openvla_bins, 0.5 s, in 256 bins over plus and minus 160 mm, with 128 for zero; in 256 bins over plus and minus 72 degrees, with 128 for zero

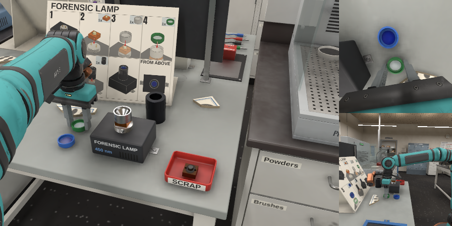R -253 28 895, -2 82 57, -96 -17 21, 43. Camera 561, 2 -82 -57

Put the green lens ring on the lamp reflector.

144 94 95 128 128 128 77
